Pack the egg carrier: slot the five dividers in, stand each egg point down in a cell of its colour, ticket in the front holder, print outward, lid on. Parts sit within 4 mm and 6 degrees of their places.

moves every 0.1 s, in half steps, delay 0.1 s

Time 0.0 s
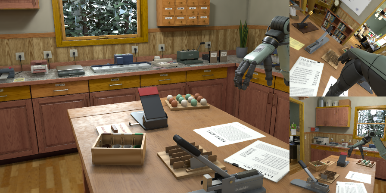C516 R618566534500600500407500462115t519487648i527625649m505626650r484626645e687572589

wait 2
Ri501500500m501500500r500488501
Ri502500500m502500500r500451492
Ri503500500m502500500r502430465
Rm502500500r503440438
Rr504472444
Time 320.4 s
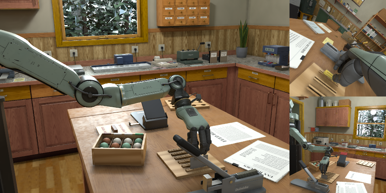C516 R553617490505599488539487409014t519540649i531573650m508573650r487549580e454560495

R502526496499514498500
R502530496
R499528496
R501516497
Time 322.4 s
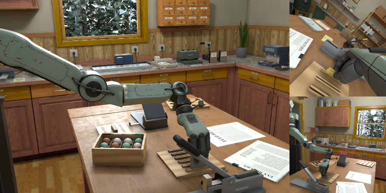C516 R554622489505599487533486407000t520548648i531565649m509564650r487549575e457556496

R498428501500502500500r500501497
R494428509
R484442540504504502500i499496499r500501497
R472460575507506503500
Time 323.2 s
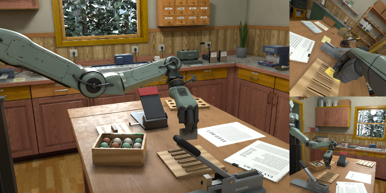C516 R545603511503600494527494404000t520548649i531565650m508564650r487551568e454555504

R467500586509506503500
R472500572508504502500t500508497r500501499
R482500541
R493500512502502503500
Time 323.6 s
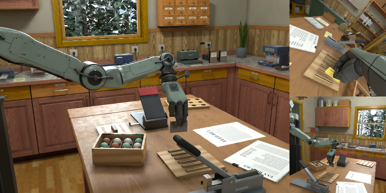C516 R538603529501600499523499403000t520548649i531565650m508564650r486551568e453550514

hold
R503498498
hold
hold
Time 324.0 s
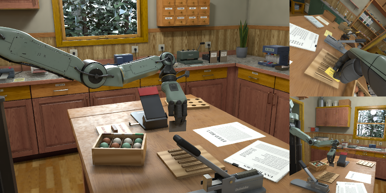C516 R538603529500600500522500402000t520548649i531565650m508563650r486552567e453549515

B496500498
B488500494
B479500489
B470501484
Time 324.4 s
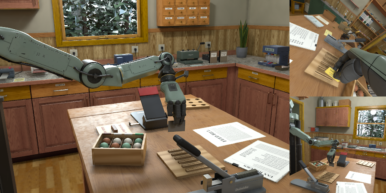C516 R536603530499600500522500402000t520548649i531565650m508563650r486552567e452548516

B463501479
R497498499 B456501477
R499500498 B451501476
B446502474
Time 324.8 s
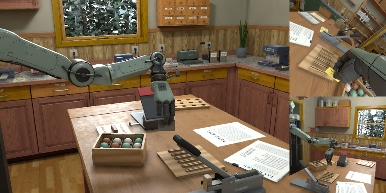C516 R524603531500600500516500401000t520548649i531565650m508563650r486552567e441548521

R498498501499500498500 B442502472
B440502472
B439502473
B439502473
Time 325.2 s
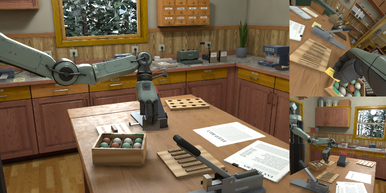C516 R508603533500600500508500400000t520548649i531565650m508563650r486552567e424549529

B440502474
B443502475
B447502478
B452502480
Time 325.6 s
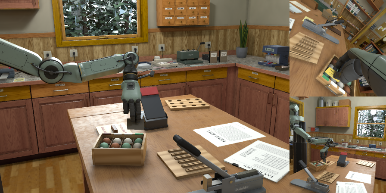C516 R491603537500600500500500400000t520548649i531565650m508563650r486552567e407549540

B458501483
R502502499 B465501487
B473501489
B481501492
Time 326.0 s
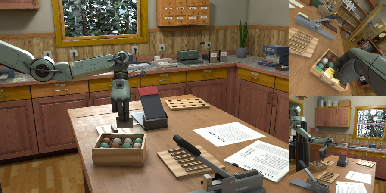C516 R479603541500600499494499400000t520548649i531565650m508563650r486552567e394549550

B489501497
hold
hold
hold
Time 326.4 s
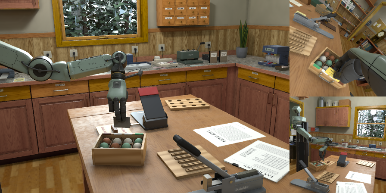C516 R478603542500600500494500400000t520548649i531565650m508563650r486552567e392549552

hold
R498498501
hold
hold
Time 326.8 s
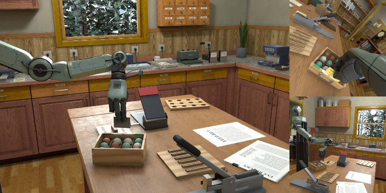C516 R478603542500600500494500400000t520548649i531565650m508563650r486552567e392549552

hold
R504508499500496500500 B500500500
R507516500497492499500
R507518500496492498500
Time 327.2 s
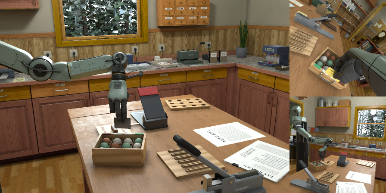C516 R478604542500600499496499400000t520548649i531565650m508563650r486552567e392549552

R507518500496494498500
R504518499499496498500
R502514499
R498510494501500497500
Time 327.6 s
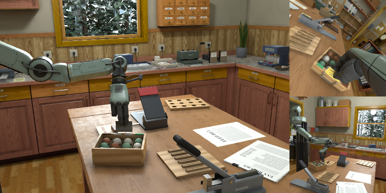C516 R480608542501600497500497400000t520548649i531565650m508563650r486552567e392549552

R495508493499500496500
R491512497498500487500
R487516499498500479500
R486514500499500484500
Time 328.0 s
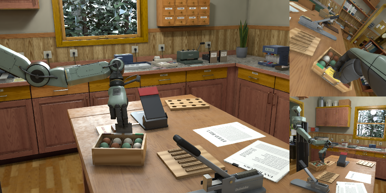C516 R479610541508600497499497400000t520548649i531565650m508563650r486552567e388555551

R488506501
R498504501501500504500
R504504499501500512500
R509504499501500512500
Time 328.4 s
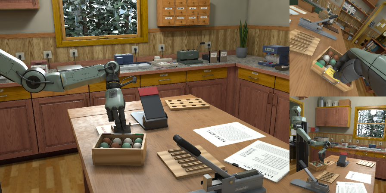C516 R478612541511599497500497400000t520548649i531565650m508563650r486552567e384561551

R507506500501500512500
R504508499501500509500
R502512499501500504500
R503516498499500503500
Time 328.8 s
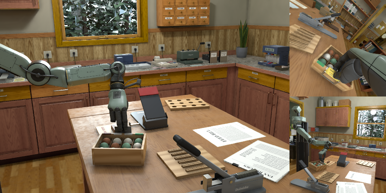C516 R479614541503600497500497400000t520548649i531565650m508563650r486552567e389554552

R504516499501500504500
R503508501
hold
hold
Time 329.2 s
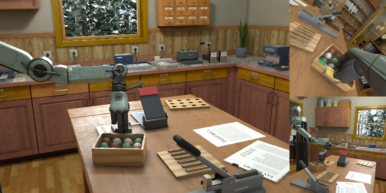C516 R479616541501600497500497400000t520548649i531565650m508563650r486552567e392550552

Rt500504499i499498499m500498499
Rt500501500i500499500m500499500
Rt500499500i500501500m500501500
hold
Rt500499500i500502500m500502500
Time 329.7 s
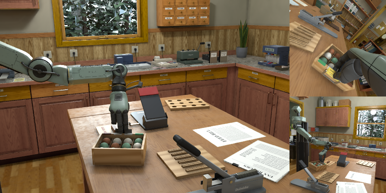C516 R479616541501600497500497400000t519546649i531566650m508564650r486552567e392550552

Rm500502500
Rt500496499i500505500m500506500
Ri500506500m500506501
Rt500497500m500506501
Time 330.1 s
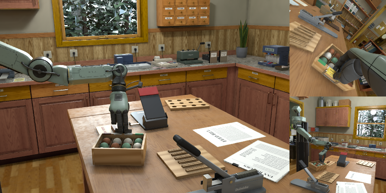C516 R479616541501600497500497400002t519545649i531567650m508566649r486552567e392550552

Rt500499500i500502500
R499494503500492500500t500497500i500503500m500509500r500498505
R498482511499478503500t500493500i500505500m500513500r500497508
R494474519501468504500t500490500i500509500r500498509
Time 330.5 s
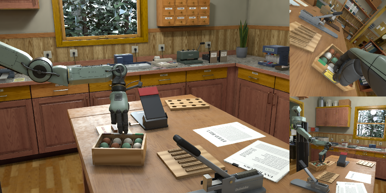C516 R479616541501600497502497400011t519542648i531573650m508572650r487551568e391551552

R489474530499458506500t500490500i500508500m500507500r500499507
R484484540497450507500m500502500
R483490546497448507500r500500503
R484494547497448507500
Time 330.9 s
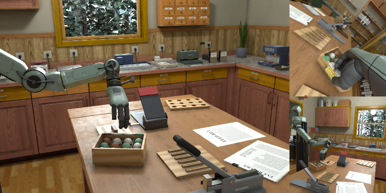C516 R477611547497600496532497405032t519531648i531582650m508583650r487549578e382563552

R484496547497448507500r500500501
R483498546497448507500
R484500547497448507500
R482502548496450505500
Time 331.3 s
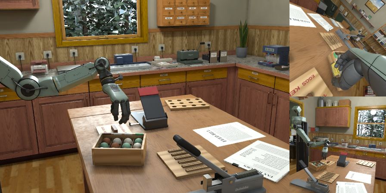C516 R473610557494600492567498426034t519530648i531582650m508583650r487549580e373571554

R481502547495450503500
R483504546493448505500
R483510546493448505500
R483514546495448503500
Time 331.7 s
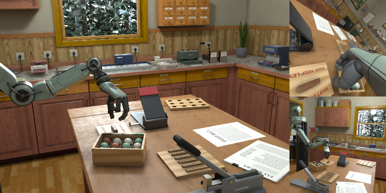C516 R469610568495599485590498457034t519530648i531582650m508583650r487549580e366577554

R483518543495448503500
R484524540494450502500
R487532533496450501500
R488538528496450501500
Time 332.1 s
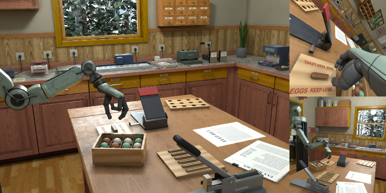C516 R466614577500598479600499495034t519530648i531582650m508583650r487549580e360582553

R491542516494452499500
R495538506494458499500
R497524502497474499500
R500508500
